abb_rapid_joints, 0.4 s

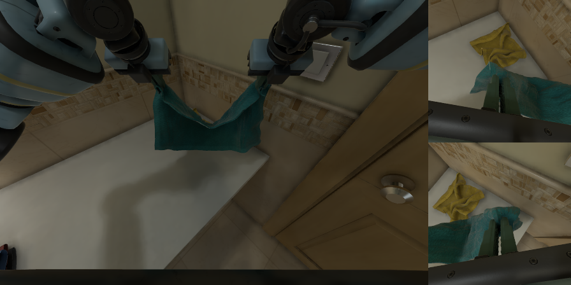R joints 143 33 -94 105 -100 83 -108, 568 -126 1166, 62 1 -79, 1 -100 0, 6. L joints 116 31 -59 105 62 -106 62, 572 150 1167, 61 0 -79, 1 -100 0, 4. Torso joints 421. Base. Head 0 46. Camera 187 0 1330, 70 0 -72, 0 -100 0
T_ROB_R: MoveAbsJ [143.2,33.3,-93.8,105.1,-100.4,82.9,-107.6], vmax, fine, tool0;
T_ROB_R: g_MoveTo 5.9;
T_ROB_L: MoveAbsJ [116.3,31.0,-59.5,105.5,61.6,-105.9,62.4], vmax, fine, tool0;
T_ROB_L: g_MoveTo 4.5;
Set_torso [420.6];
Set_base [0.0,0.0,0.0];
Set_head [0.1,45.7];

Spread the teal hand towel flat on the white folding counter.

T_ROB_R: MoveAbsJ [143.2,33.4,-93.8,105.3,-100.4,82.9,-107.5], vmax, fine, tool0;
T_ROB_R: g_MoveTo 7.3;
T_ROB_L: MoveAbsJ [116.4,31.0,-59.5,105.6,61.6,-106.1,62.6], vmax, fine, tool0;
T_ROB_L: g_MoveTo 0.0;
Set_base [-1.1,-1.2,1.1];
